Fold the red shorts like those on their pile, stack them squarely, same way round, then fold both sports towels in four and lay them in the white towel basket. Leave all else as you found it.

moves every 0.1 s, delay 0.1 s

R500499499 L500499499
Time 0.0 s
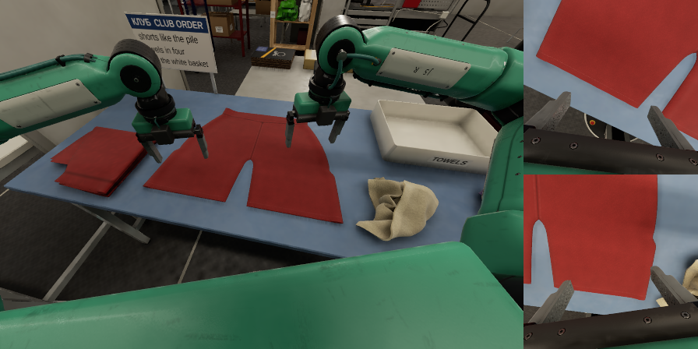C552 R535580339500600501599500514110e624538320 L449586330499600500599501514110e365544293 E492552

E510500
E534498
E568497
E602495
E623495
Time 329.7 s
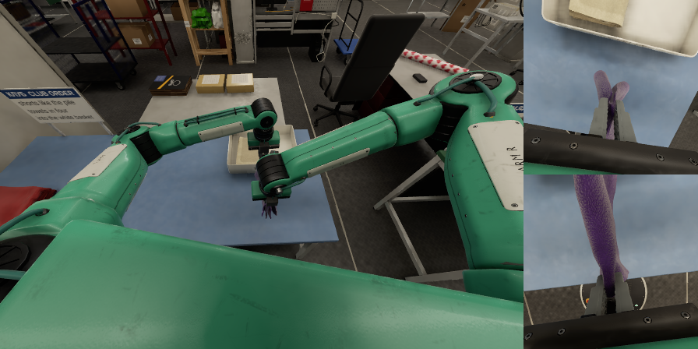C555 R508637318499598518600499509011e593547319 L504637363500600502600500508010e414589336 E510555

hold
hold
Re501499499 Le502501502
L501498499
Re502501499 Le502504502
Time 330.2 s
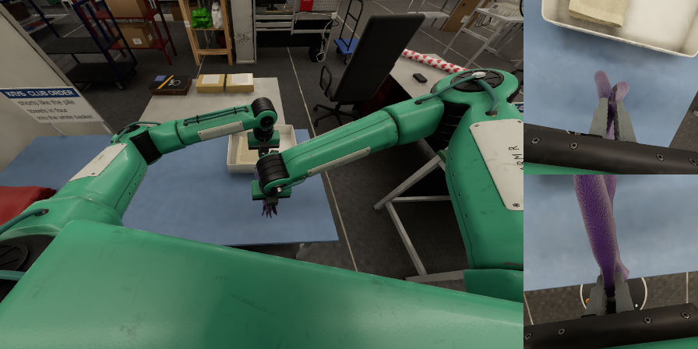C555 R508636318499598518600499509011e593546319 L504636364500600502600500508010e414588336 E510555

R500498499e503503498 Le502506502
Re504505498 Le502507502
Re504504498 L500498499e502507502
Re504505498 Le502508503
R500499498e504506497 Le502509503
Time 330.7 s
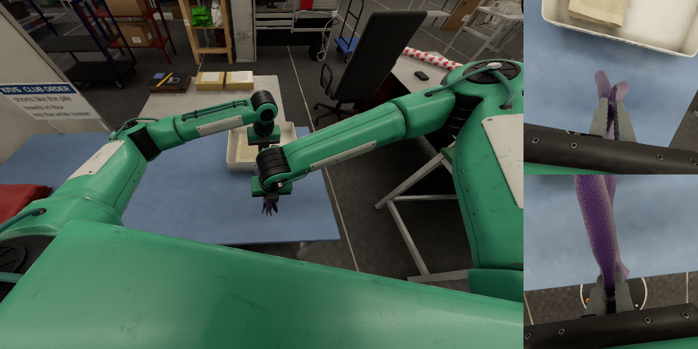C555 R508631318499598518600500509011e594543319 L504631364500600502600500508010e414587337 E510555

Re504506497 Le503509503
R500498499500500500500e504506497 Le503510503
Re504508496 Le503511504
Re505508496 Le503511504
Re505509496 Le503512504
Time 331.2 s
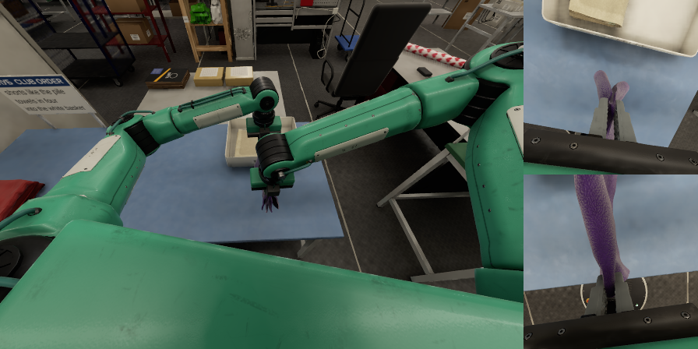C555 R508620318499598518600500509011e595535317 L504621364500600502600500508010e415581338 E510555

Re505509496 Le504512504
Re505510496 Le504512504
Re504510495 Le504511504
Re504510495 Le504512504
R500499498e504511495 Le504512503
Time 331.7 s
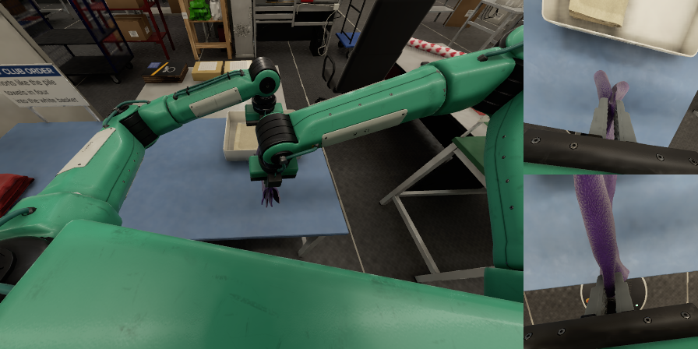C555 R508609318499598518600500509011e597528315 L504609364500600502600500508010e416576340 E510555

Re504511495 Le504512503
Re504511495 Le504511503
Re504512495 Le504511503
Re504512495 Le504511503
Re504512495 Le505512503
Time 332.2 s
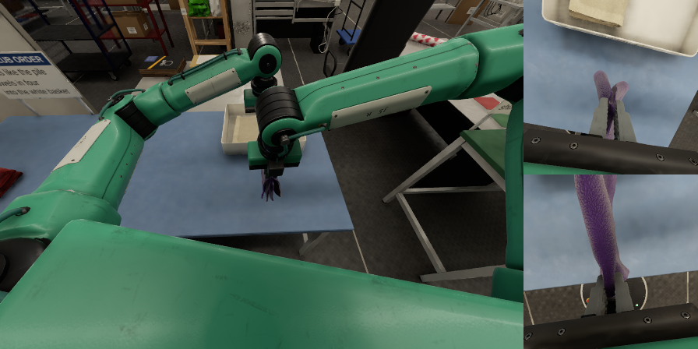C555 R508597318499598518600500508011e598521313 L504597364500600502600500508010e417570342 E510555

Re504512495 Le505511503
R500500498e503512495 Le505511503
Re503512495 Le505510502
R500500499e503512496 Le504509502
Re503510496 Le504508502
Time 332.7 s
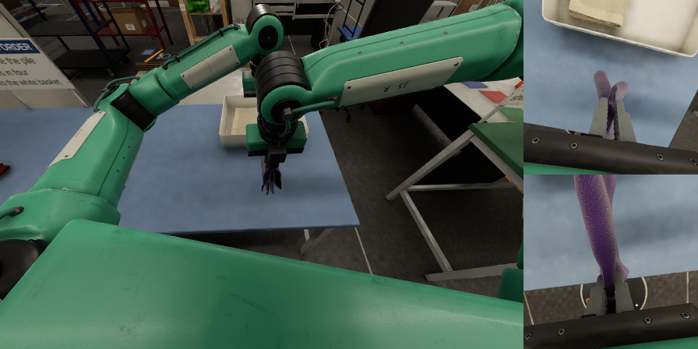C555 R508586318499598518600500509011e599516310 L504586364500600502600500508010e419564343 E510555

Re502509497 Le504507501
Re502509497 L500500498e503507501
Le503506501
hold
R500500499e502506499 Le502503501
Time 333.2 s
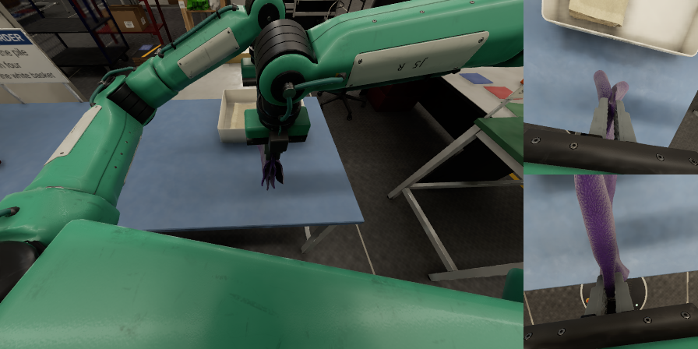C555 R508579318499598518600500508011e600513308 L504579364500600502600500508010e420561344 E510555

L500500499
hold
hold
hold
hold
hold
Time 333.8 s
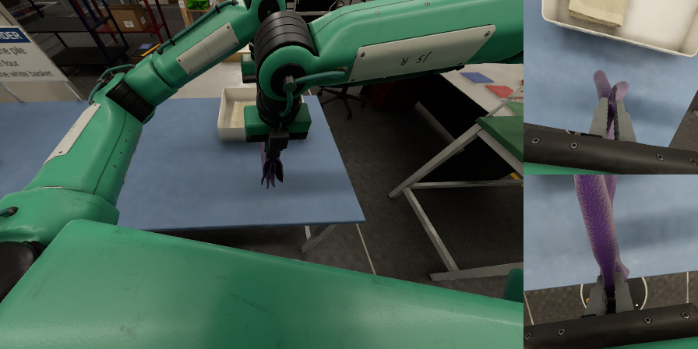C555 R508577319499598518600500508011e600512307 L504577364500600502600500508010e420560344 E510555

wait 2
B503499498
B512496490
B525491479
B537487470
B543485464
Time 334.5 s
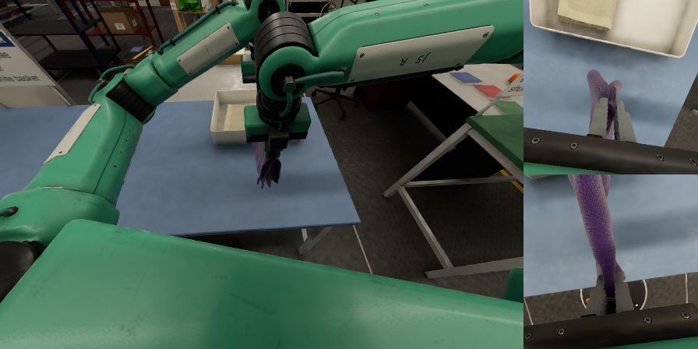C555 R509577319499598518600499508011e599512308 L504577365500600502600500509010e419560343 E510555

B543485464
B537487469
B527490477
B513495488
hold
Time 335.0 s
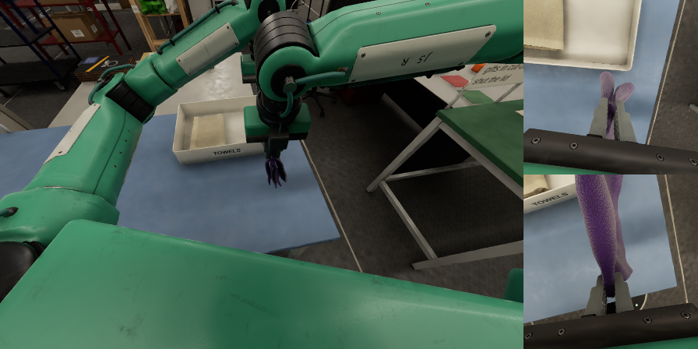C556 R508577318499598517600500509011e599512306 L504577363499600501600501509010e420559343 E510555

hold
hold
hold
hold
hold
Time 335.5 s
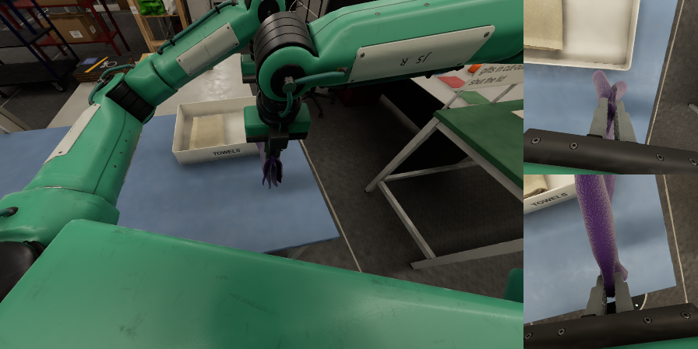C555 R508577319499598518600499509011e600512307 L504577364500600502600500509010e420560344 E510555

hold
hold
hold
hold
hold
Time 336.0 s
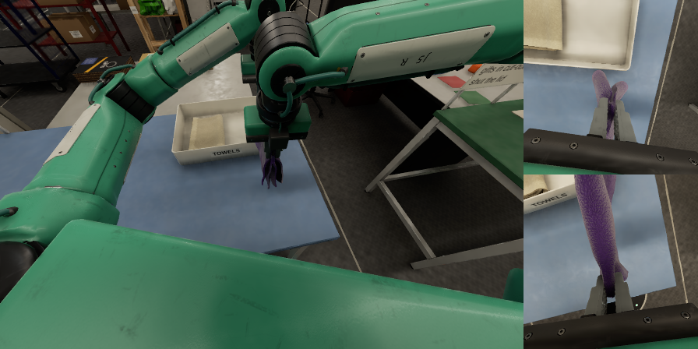C555 R508577319499598518600500509011e600512307 L504577364500600502600500509010e420560344 E510555

hold
hold
hold
R501499504500500499500 L501499504e499496500
R503500509 L502500509500500499500e499494500
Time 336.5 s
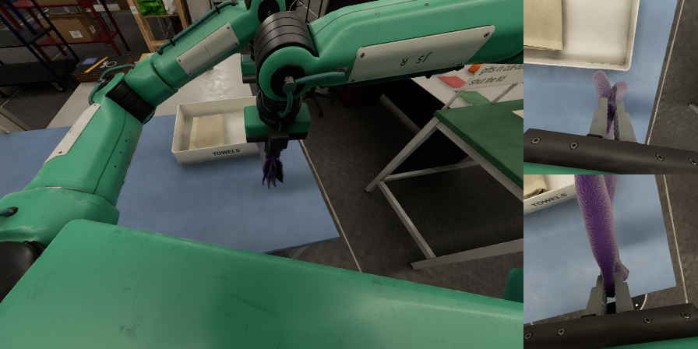C555 R508577319499598518600499509011e600512307 L504577364500600502600500509010e420560344 E510555

R504501512500500498500 L502500512501500498500e498493500
R504501513501500498500 L503500513501500497500e498491500
R503500515501500498500 L503499515501500497500e498488500
R504499517501500497500e499501502 L503499516501499497500e498485500
R505500519501500497500 L504500519501499497500e500484500
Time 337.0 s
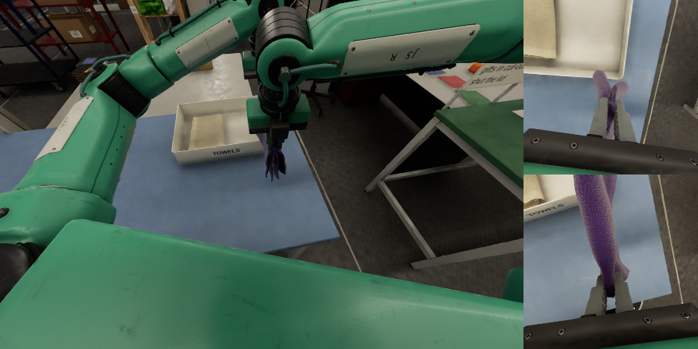C555 R510578326502598518600496509011e600513308 L505578371503600502599497510010e419555344 E510555

R505501521501500497500 L504501522501500497500e502486500
R506501525501499496500 L505500524501500496500e505492501
R507501527501499496500 L505501526501499495500e506500501
R506500529501500496500 L505500529502499495500
R507502530501500495500 L505502530502499495500
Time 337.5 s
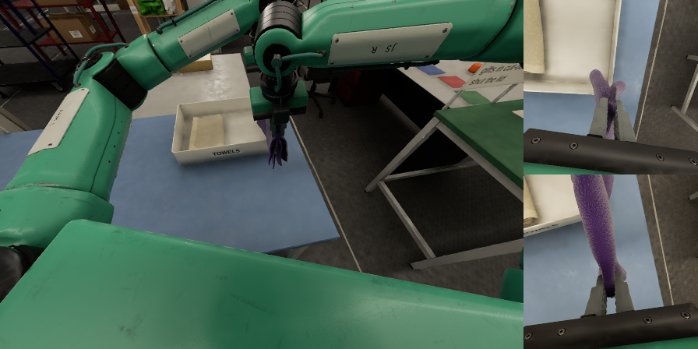C555 R513578339508598519599490510011e598514309 L507578384510599503599490511010e420549344 E510555

R508500533501499495500 L506500532502499495500
R508501534501499495500 L506501533501498495500
R508502533501500495500e489503506 L506501533501498495500
R508501533501500495500e488502506 L506501533502499495500
R507500532502499495500e488503506 L506501532502499495500
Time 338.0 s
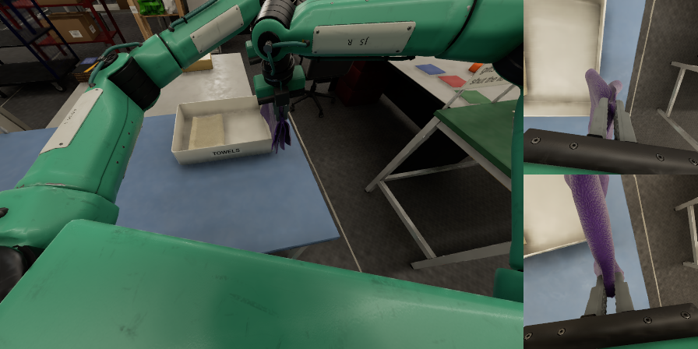C555 R517579357517597519598481510012e594516312 L510579402518598505597481513010e427550345 E510555

R507501531502499495500e487505506 L506501531502499495500
R507501530501499496500 L505500530502499495500
R507501528501500496500 L505500528502499495500
R507500525501500496500 L505500525502498496500
R505500522501499496500 L504500522501498497500
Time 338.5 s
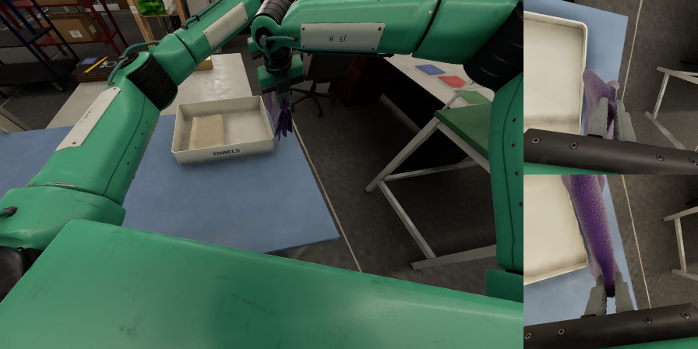C555 R521581373524595521596473511012e587518314 L513581418526596507595473514010e437550346 E510555

R505500520501499497500 L504500519501499497500
R505500518501500497500 L504500517501499497500
R504500516501500498500 L503500515501499497500
R503499513501500498500 L503500513501499497500
R503499511501500498500 L503500512
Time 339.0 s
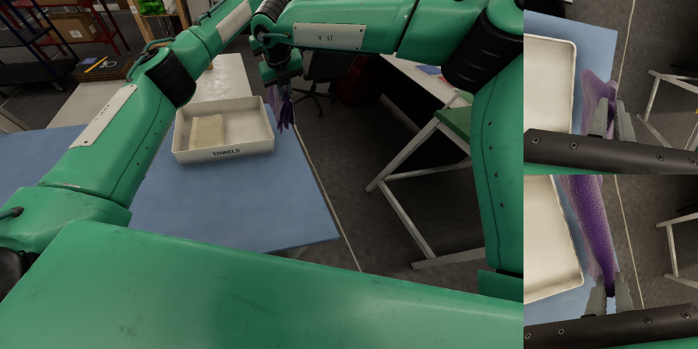C555 R523581384529593522594469511012e582521316 L515581429531595508593468516010e449548345 E510555

R503500510501500498500 L502499509501500498500
R503500506 L501498504
hold
L500499497
hold
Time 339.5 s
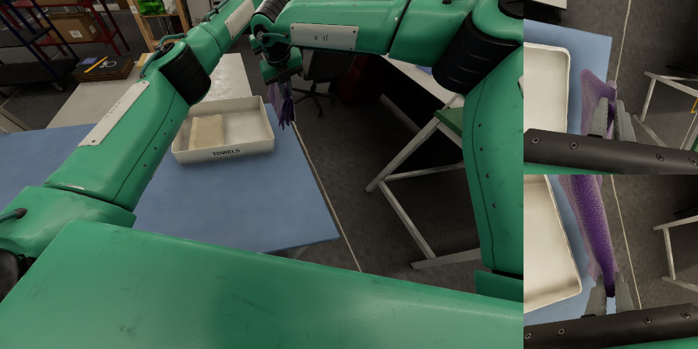C555 R524582388530593522594467511012e579522317 L516581433533594509593466516010e458545344 E510555

hold
hold
hold
hold
hold
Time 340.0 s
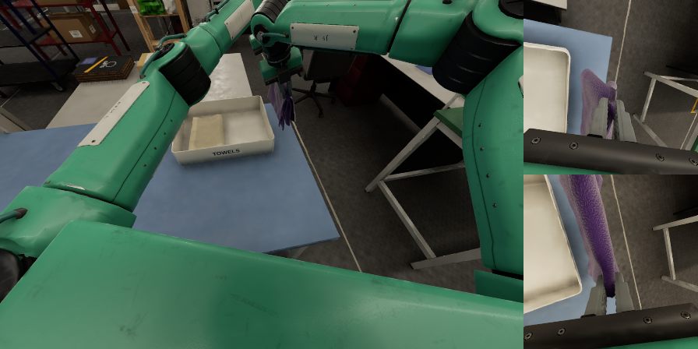C555 R524582388530593522594467511012e579521317 L516581433533594509593466516010e458545344 E510555

hold
hold
hold
hold
hold
hold
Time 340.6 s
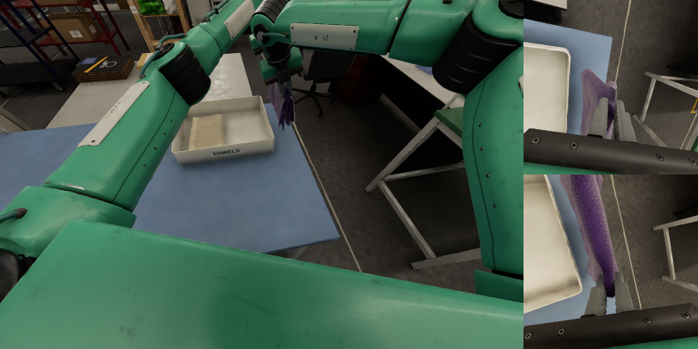C555 R524581388530593522594467511012e579521317 L516581433533594509593466516010e458545344 E510555

hold
hold
hold
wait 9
R500500499500500499500 L500501497501499499500
R501502500500500498500 L500503498501499498500
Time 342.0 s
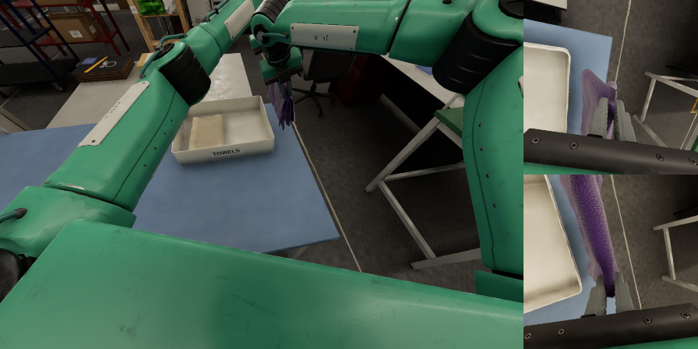C555 R524582388530593522594467511012e579521317 L516581433533594509593466516010e458545344 E510555

R501504501 L499504498
R501504500501500498500 L500503498500500498500
R501504499501500498500 L500504498500500498500
R500504499501500497500 L500504498501500497500
R500505500 L500505498
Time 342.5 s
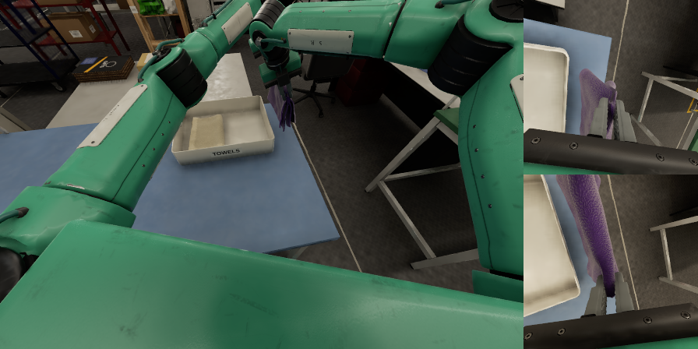C555 R524584388533592523593464511012e578522318 L516584433536593510592463516010e455548344 E510555

R500506500500500497500 L499506498501500497500
R501507500500500497500 L500507498
R501507500501501497500 L500507498501500497500
R501508499501501498500 L500508499501500497500
R500510499501500498500 L499510499500499497500
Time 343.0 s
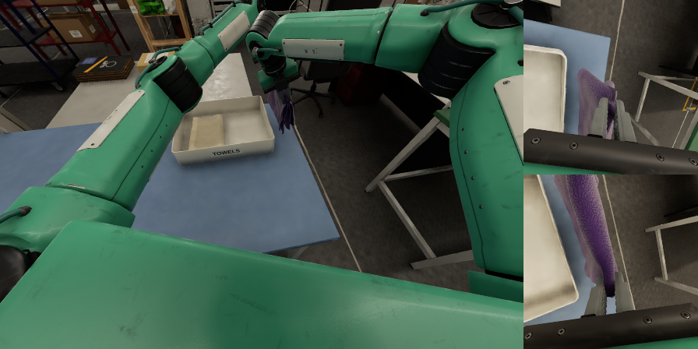C555 R525587389538590523591459510012e575524318 L516587433539591511590459515010e451552345 E510555

R499512499500500498500 L500511498500500498500
R499513498500500498500 L499512497501500498500
R499513498501500498500 L498513497501500498500
R497513498501500498500 L496513497501500498500
R494512497 L495513496500500498500
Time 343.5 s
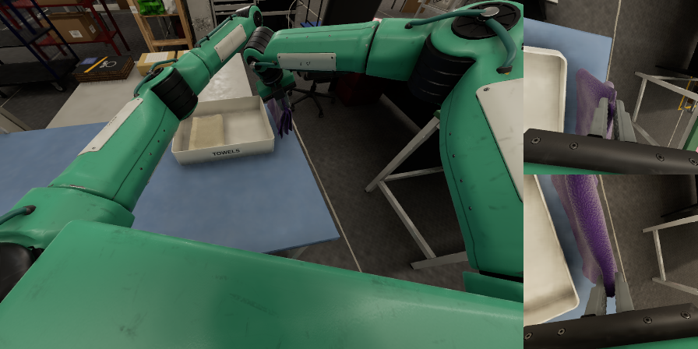C555 R524594389541588524589456510012e573527320 L515594434543590512588456516010e446557345 E510555

R491511497 L491512496
R486510496 L486510495
R482510495 L481509494
R479510494 L478509494
R479510494 L478510494
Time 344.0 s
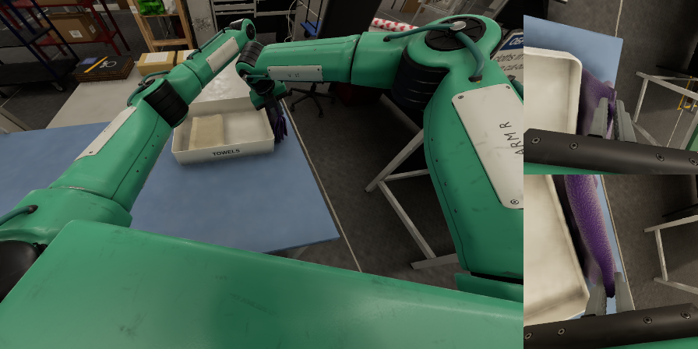C555 R518601388542588524589455509012e568531321 L510601432544589512588454516010e438564345 E510555

R480510495 L480510495e482505498
R482511495500500501500 L482511495500500501500e486505498
R483512495 L484511495
R485513495500500501500 L484513495500500501500
R485513495500500501500 L484512495500500501500
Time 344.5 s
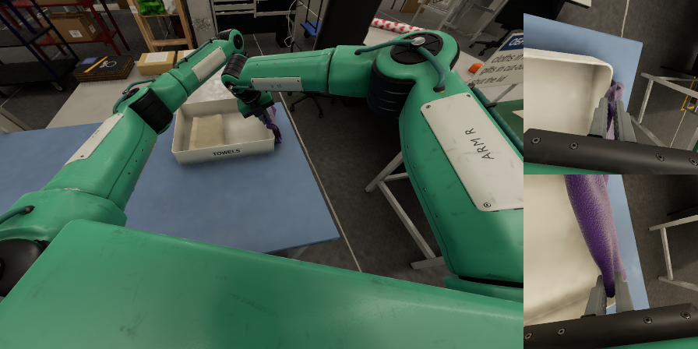C555 R508607386541588524589456510012e560535322 L499607430543589512588455516010e427568344 E510555

R485512495500500502500 L484513495500500501500
R485512495 L485512495500500502500
R486511496500500502500 L485511496
R486511496 L487511496500500502500
R487511496500500502500 L487511496499500502500
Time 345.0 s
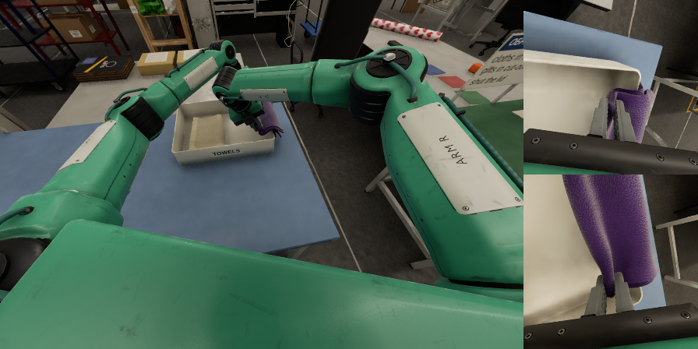C555 R499614384539589523590458510012e553540322 L491614429542590511589457516010e420572342 E510555

R488510496500499502500 L488510496499500502500
R489509496500499502500 L489509496500500502500
R490509497500500502500 L489508496500500502500
R490508497500500502500 L490508496500500502500
R490506497500500502500 L491507497500500502500
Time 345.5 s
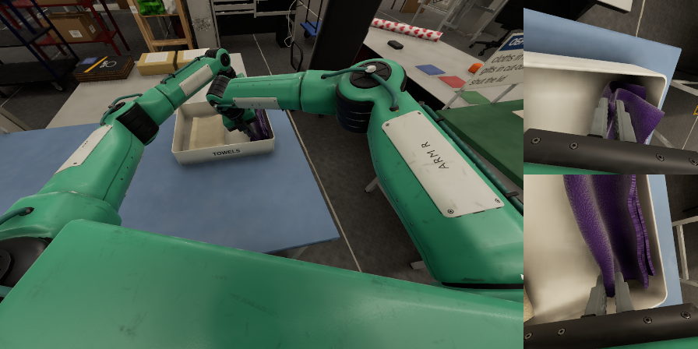C555 R493620383536590523591461510012e549545322 L484620427539592511590460516010e416575340 E510555

R490506496500499502500 L491506497500500502500
R492505496 L490504497500500502500
R492504497499500501500 L491503496
R492503497499500502500 L492503496500500501500
R492503497 L492503497499500501500e499498500
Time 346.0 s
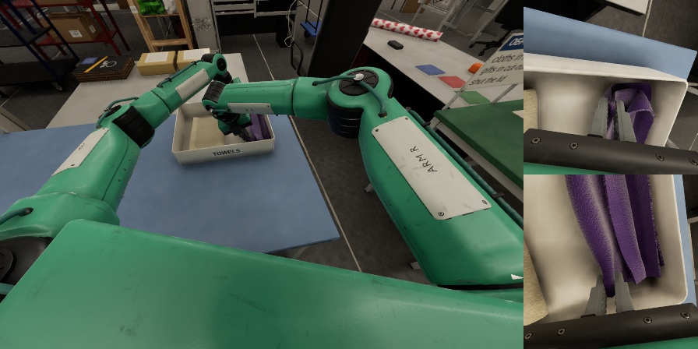C555 R488624382534591523592463511012e545548322 L479624426536593510591463516010e412576339 E510555

R493502497 L492502497499500502500
R493502497500500501500 L493501498
R493501497 L493502497
R493501497500500501500 L493501497500499501500
R494501497 L493501497
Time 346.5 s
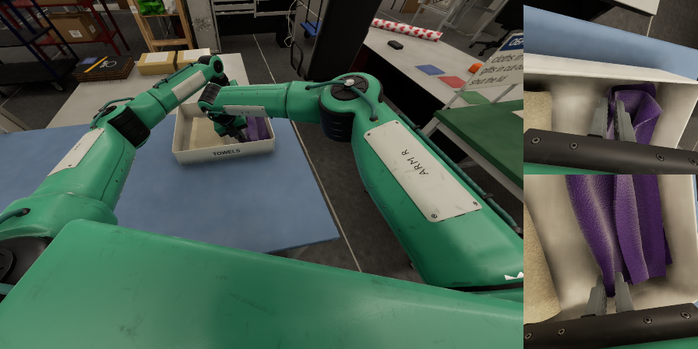C555 R484625381532592522593465512012e542550321 L475625426534593510592464516010e410576338 E510555

R495501498500500501500 L495501497500500502500
L497500498
hold
R501499498
hold
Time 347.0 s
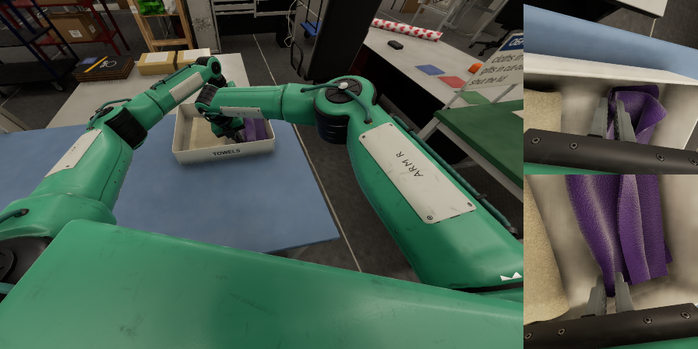C555 R481626381531593522593466512012e541550321 L473626425533594510593466517010e408576338 E510555

hold
hold
hold
L501498498
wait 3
R504494499500500501500 L504495500500500501500
R507490500500500502500 L507490501500500502500
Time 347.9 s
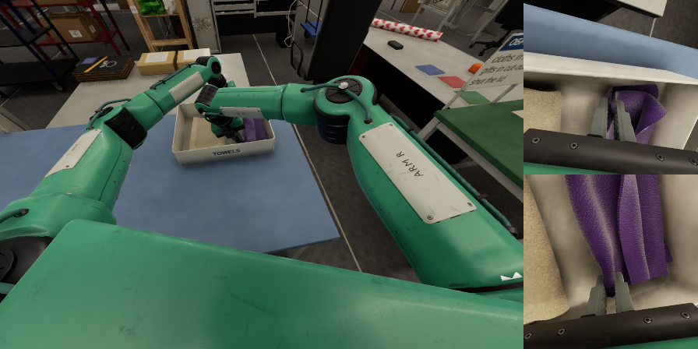C555 R481626380531593522593466512012e541550321 L473626425533594510592466517010e408576338 E510555

R510486501500499504500 L510486501500500503500
R512484501500499504500 L512483502499500504500
R514481502499500505500 L514481503499500505500
R516480502499500506500 L516480503499500506500
R517480502499499507500 L517480502499500507500
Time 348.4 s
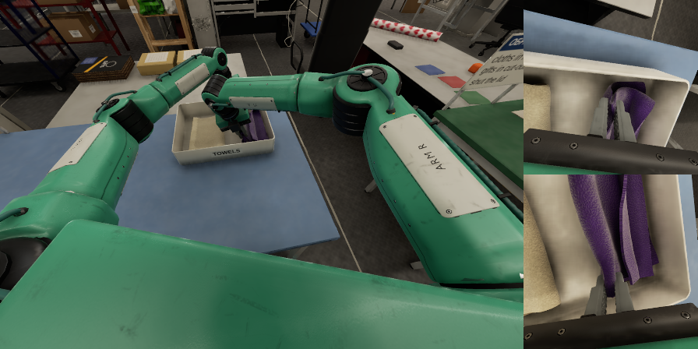C555 R486619381525594522595472513012e550546322 L478620426528596508594471517009e415572341 E510555

R517481502499498507500 L517481501499500507500
R515484501498499506500 L515484501499500507500
R512487501498499506500 L512487501499500506495
R509490500499499505500 L510490500499500505500
R508492500500499504500 L507492500500500504500
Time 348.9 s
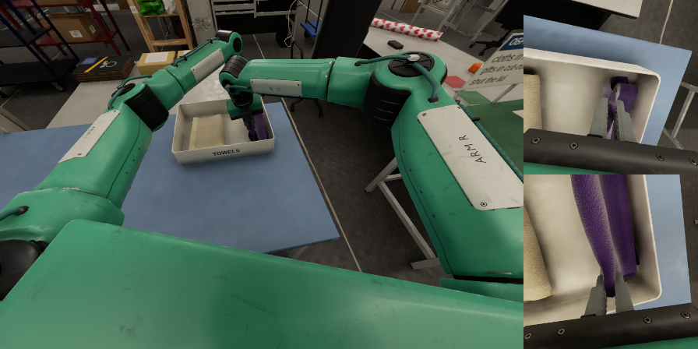C555 R493611383514597520597483515011e563541323 L485611428517598507597482517009e427564344 E510555

L504495499500500503500
hold
hold
hold
hold
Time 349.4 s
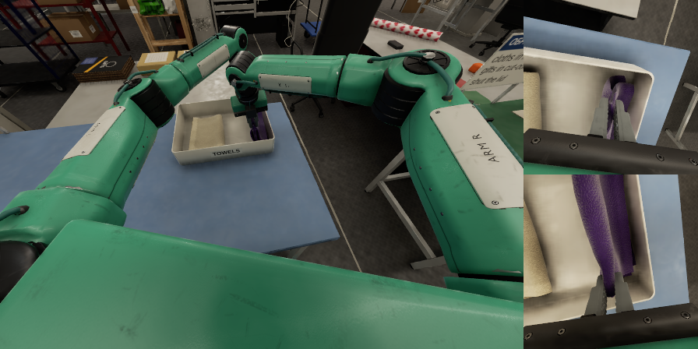C555 R495609383510598520598487516011e567541323 L487609428513599506597486518009e430562345 E510555

hold
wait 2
R499501498500500499500 L499501498500500500500
R497503498500500498500 L497503497500500499500
R495505498501501498500 L494505497501500498500
R494506498501501497500 L492506497501500497500
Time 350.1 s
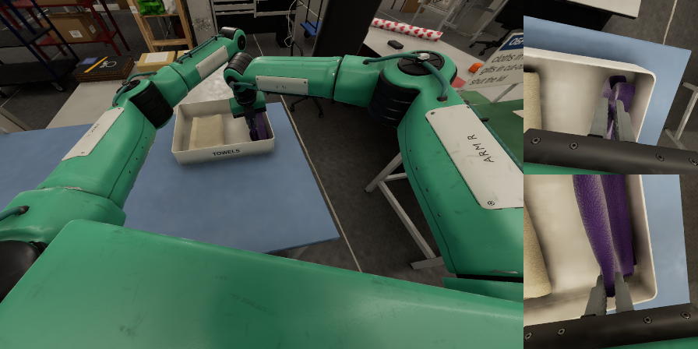C555 R494610383512597520598485516011e565541323 L486610428515599506597484517009e429563345 E510555

R492508497501501496500 L492508496500500497500
R490510496501501496500 L491509496500500496500
R489511497501501495500 L489511496501500495500e484508496
R488513496501501495500 L487512496501500495500
R487513496501501495500 L487512496501500495500
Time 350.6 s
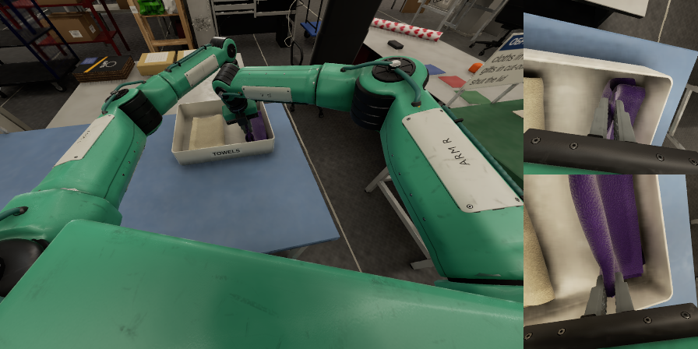C555 R489616382520596521596477514012e557543323 L481616427522597507596477517009e421568343 E510555

R487513496501501495500 L487513495501500495500
R488512496501501495500 L487512496501500496500
R489511496501500496500 L489510496501500496500
R491509497501500497500 L491509497501500496500
R493507497501500497500 L493507497501500497500
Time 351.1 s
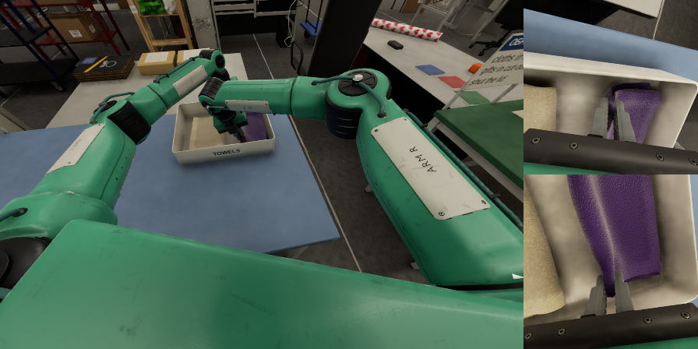C555 R483623381528594522594469512012e545548322 L474623426530595509594469517009e412573339 E510555

R494506497501501498500 L494505497501500497500
R495505497501501498500 L495504497
R498502498 L497502498
R499500498
hold
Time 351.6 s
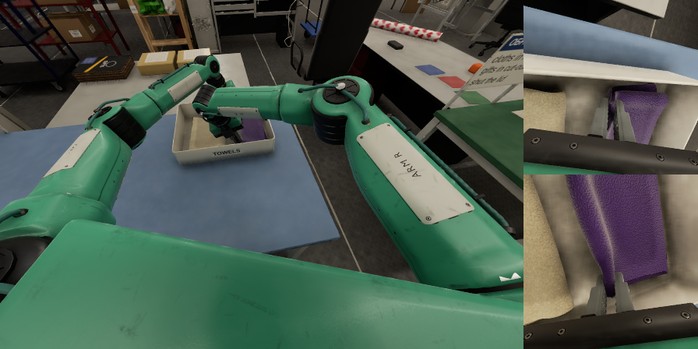C555 R480626380531592522593466511012e539551321 L471626425533594509593466517009e408576337 E510555

hold
hold
R500499499500500501500 L499499499
R498499499 L497499499
R497499498499499502500 L496499499500500501500
R497500498499499502510 L496499498500501502510
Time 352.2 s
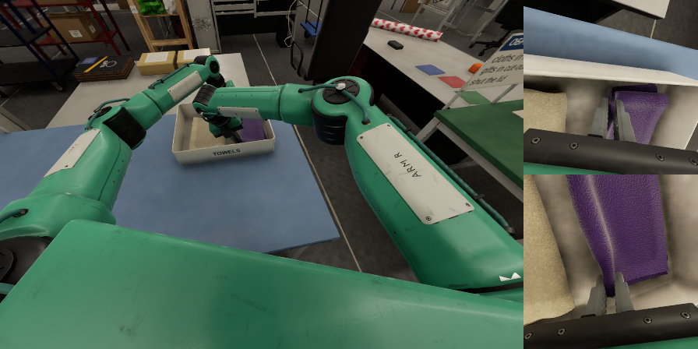C555 R479626380530593522594467511012e539551321 L471626425533594509593466517009e407576337 E510555

R497499498500500503500 L497499498500501503504
R496499498500500504500 L496499498500500504510
R496498498499499504500 L496498498499499504500
R496499498499499504513 L496498498499500504511
R496498498499499505500 L496498498499500504500
